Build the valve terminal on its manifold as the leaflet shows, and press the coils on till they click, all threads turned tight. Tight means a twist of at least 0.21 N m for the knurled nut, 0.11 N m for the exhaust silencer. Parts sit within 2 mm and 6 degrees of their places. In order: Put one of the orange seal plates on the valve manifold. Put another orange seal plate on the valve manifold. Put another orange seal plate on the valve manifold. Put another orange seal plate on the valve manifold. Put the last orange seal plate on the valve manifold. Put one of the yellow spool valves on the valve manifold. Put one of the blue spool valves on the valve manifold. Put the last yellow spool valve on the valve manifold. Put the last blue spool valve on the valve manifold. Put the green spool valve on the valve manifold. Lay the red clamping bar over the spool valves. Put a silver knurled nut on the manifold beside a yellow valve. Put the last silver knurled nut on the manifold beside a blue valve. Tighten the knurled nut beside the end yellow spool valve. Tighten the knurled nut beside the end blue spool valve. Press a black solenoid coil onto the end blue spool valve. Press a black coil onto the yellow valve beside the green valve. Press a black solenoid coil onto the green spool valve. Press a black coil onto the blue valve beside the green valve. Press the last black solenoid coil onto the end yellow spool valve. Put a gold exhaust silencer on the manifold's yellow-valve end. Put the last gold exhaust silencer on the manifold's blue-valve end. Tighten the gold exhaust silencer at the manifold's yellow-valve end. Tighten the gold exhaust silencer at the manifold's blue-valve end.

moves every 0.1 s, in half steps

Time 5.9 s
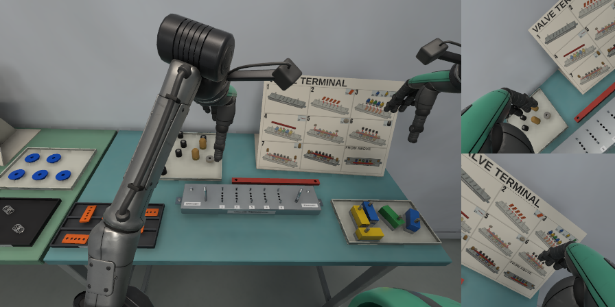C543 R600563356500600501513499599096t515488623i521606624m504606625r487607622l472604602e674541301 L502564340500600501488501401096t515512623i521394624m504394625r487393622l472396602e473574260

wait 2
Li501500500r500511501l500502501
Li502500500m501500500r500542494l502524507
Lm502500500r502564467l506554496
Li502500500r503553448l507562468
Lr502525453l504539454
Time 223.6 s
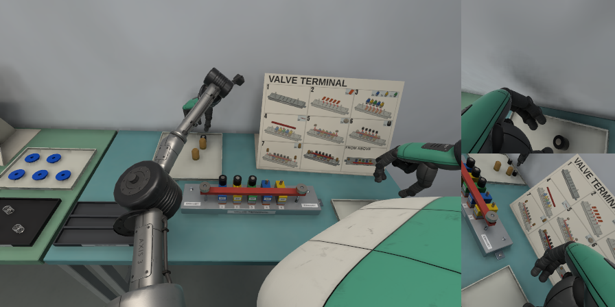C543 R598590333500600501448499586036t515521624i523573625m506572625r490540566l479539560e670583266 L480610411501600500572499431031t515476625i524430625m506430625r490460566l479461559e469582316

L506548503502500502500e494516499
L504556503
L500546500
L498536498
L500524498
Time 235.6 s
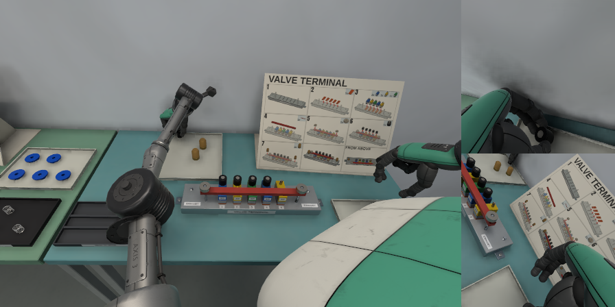C543 R598590333500600501448499586036t515521624i523573625m506572625r490540566l479539560e670583266 L458623416499600501572501431014t515467623i524437625m506438624r490460564l479461558e465586315

L502504500t504471487i497518493r500500497
L502500500i497519493m500514494r500500497l501499498
L504482499498504498500t503472488l500500498
L511462494498508498500m500514494r500500497l500500498
L533450475500522500500t503471487l500500498
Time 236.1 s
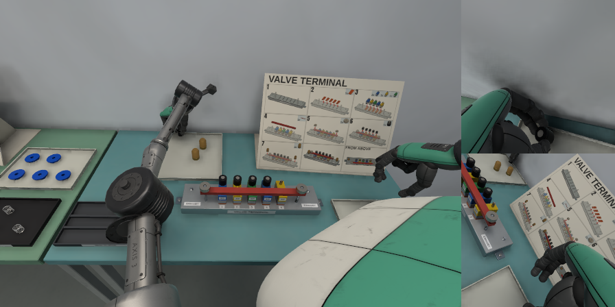C543 R598590334500600500448499586036t515521624i523573625m506572625r490540566l479539560e670583266 L459620416500600500570500429013t515466623i525438625m507438624r490460561l479461555e464585314

L555452452500536500500
L572460435500548500500t504472487i496517493r500499497l500499498
L588464426498556500500e435508465
L599466419498560500500e447504467
L601468418498562500500r499499499l500499499e460504473
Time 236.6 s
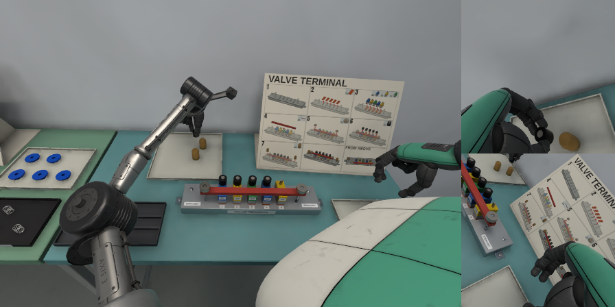C543 R598590333500600500448499586036t515521624i523573625m506572625r490540566l479539560e670583266 L476610403499600501540501408013t514466623i523438625m506439624r491459557l479460552e448587306

L601470418498562500500e471504479
L602474416496562499500e482504487
L603476416496562497500t505471487i498518493r500499499l500499499e489502492
L605478418498562498500
L603480418498562498500
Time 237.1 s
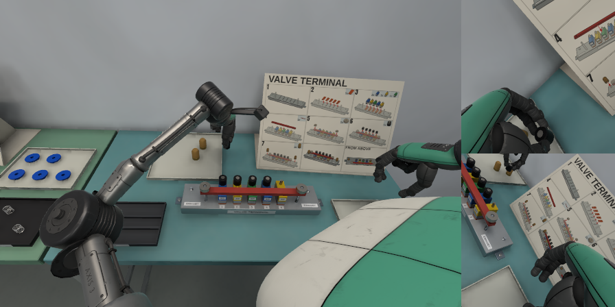C543 R598590333500600501448499586036t515521624i523573625m506572625r490540566l479539560e670583266 L505603380499600501481501402012t515466623i525438625m506439624r490458556l478458551e443588303

L603480416498562500500
L603484416498562500500
L605486416498562500500t504472488r500499500
L598494423498556498500e529502519
L587500432498550498500
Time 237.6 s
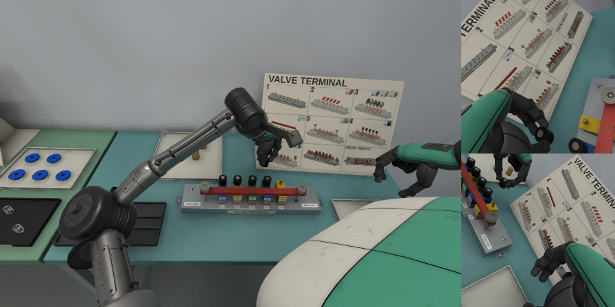C543 R598590333500600501448499586036t515521624i523573625m506572625r490540566l479539560e670583266 L529599360499600501437500422012t515466623i525438625m506439624r490457556l478458551e448589306

L564510448498538498500
L538520470498524498500t504473489i496517494m500513494
L516520487498512500500
L505510495500506500500
hold
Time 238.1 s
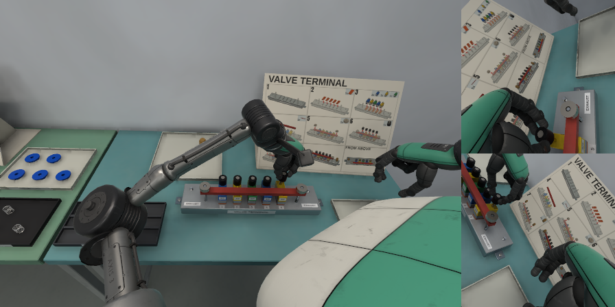C543 R598590334500600500448499586036t515521624i523573625m506572625r490540566l479539560e670583266 L541603351500600500420500440013t515467624i524438625m507439624r490457556l478458551e452591308

Lt505474489i497516494m499512494
L500500500
Lt505475489i497515494
hold
L500500502
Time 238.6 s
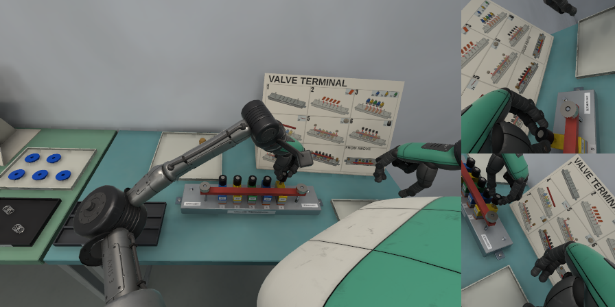C543 R598590333500600501448499586036t515521624i523573625m506572625r490540566l479539560e670583266 L541603351500600501420500440013t516467624i524438625m506439624r490457556l478458551e452591308

hold
L500500500t503473488i497517493m499512494
hold
hold
L498500498499500494500t504472488m500513494
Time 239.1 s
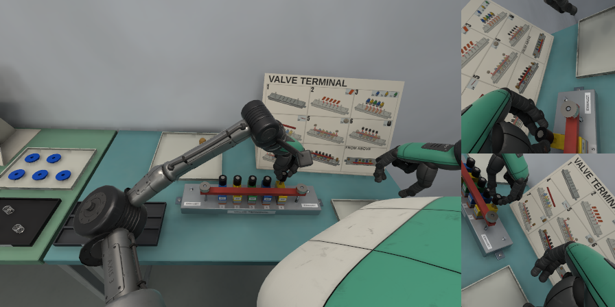C543 R598590333500600501448499586036t515521624i523573625m506572625r490540566l479539560e670583266 L541603351500600501420500440013t515466623i524438625m506439624r490457556l478458551e452591308

L497502495498500489500
L496502497
L498504500
L500504500500500498500
L500508498
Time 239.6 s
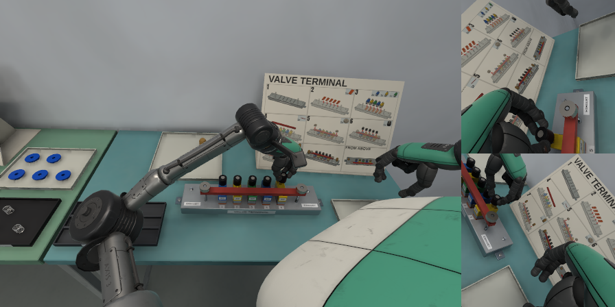C543 R598590333500600501448499586036t515521624i523573625m506572625r490540566l479539560e670583266 L541604351504600500420503440013t515466623i525438625m506439624r490457556l478458551e450594307

L500508498
L500508498
hold
L500502500t504473488
hold
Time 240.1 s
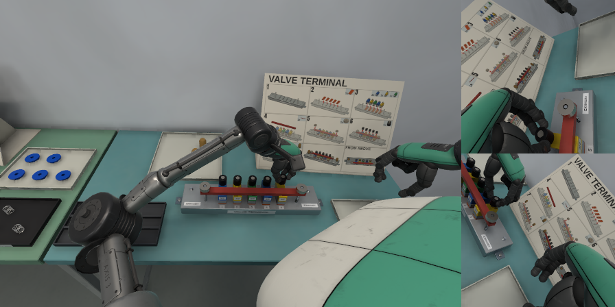C543 R598590334500600501448499586036t515521624i523573625m506572625r490540566l479539560e670583266 L541605351505600500420504440013t515466623i525438625m506439624r490457556l478458551e449594306

hold
L500506498
L500514498
L500518498
L500518498
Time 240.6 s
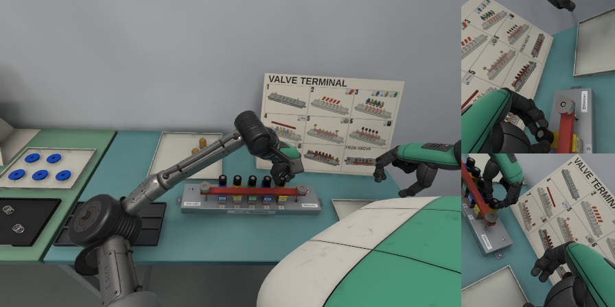C543 R598590334500600501448499586036t515521624i523573625m506572625r490540566l479539560e670583266 L541607351505600500420504440013t515466623i525438625m506439624r490457556l478458551e449596306

L500518498
L500522500
L500522500t505471487i496517493
Lt506471487
L500512498t504470486i497516494
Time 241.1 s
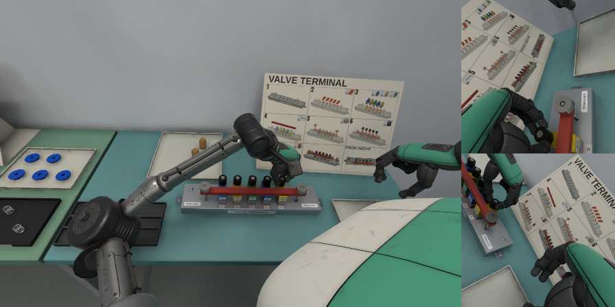C543 R598590333500600501448499586036t515521624i523573625m506572625r490540566l479539560e670583266 L541608351506600501420505440013t515467623i523439625m506439624r490457556l478458551e448596305

L500504498
L500496500
L500488500
L500486498
hold
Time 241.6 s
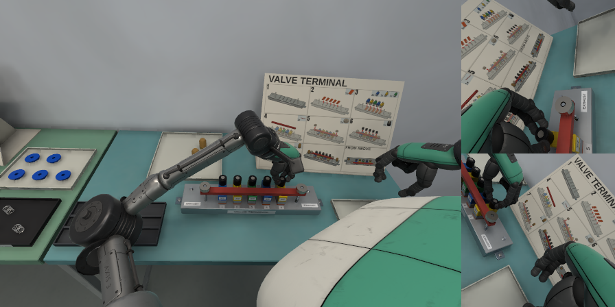C543 R598590334500600500448499586036t515521624i523573625m506572625r490540566l479539560e670583266 L541607351505600499420504440013t515466623i525438625m506438624r490457556l478458551e449596306

hold
Lt505471487
Lt503478491i497512495m499511495
L500492500t501492498i499504499m500504499
L500494500t500501500i500499500m500499500
L500496500t500501500i500499500m500498500
Lt500499500i500501500m500500499
L498484498t500499500i500500499m500500499
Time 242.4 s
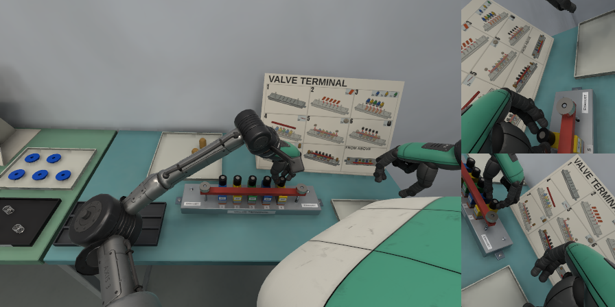C543 R598590333500600501448499586036t515521624i523573625m506572625r490540566l479539560e670582266 L541607351505600500420504440017t514469624i525436625m506437625r490457556l478458551e449595306

L491468503500498502500t500502499i500497500m500497500
L462462520500488502500t500510500i500490500m500490501r500501502l500501501
L430468541500478502500i500491500m500491501r500502506l501503503e470478483
L407480555500472502500i499494500r500502504l500501504e462482475
L399492560500470502500t501503501i499499500r500503504l500501503e462490473
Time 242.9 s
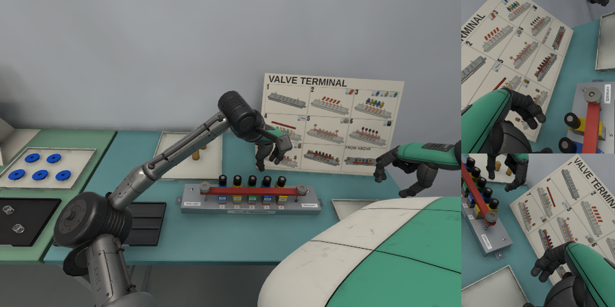C543 R598590333500600501448499586036t515521624i523573625m506572625r490540566l479539560e670583266 L529599358504600500429503430034t514478624i524428625m506428625r490459560l478460553e445591304

L397502560500468502500r500502504l500500502e464496472
L399504560499468504500l501502503
L399506560499470504500l501502503
L399510560500470502500r500499502l501501503
L396512562500470502500
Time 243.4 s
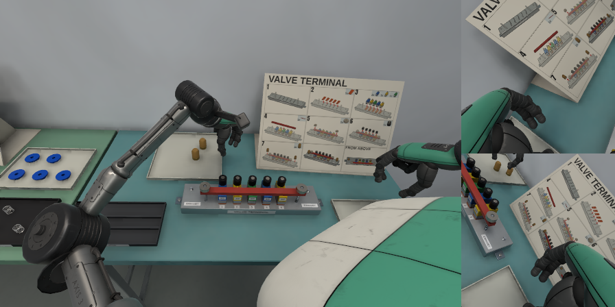C543 R598590333500600501448499586036t515521624i523573625m506572625r490540566l479539560e670583266 L502600374502600500451501413036t515479625i524428625m506428625r490461564l479462558e437590297

L399514560499470504500
L407516555499472504500l500499501
L419516549500474502500r500500501
L437516538500480502500e497496495
L455516525502486502500
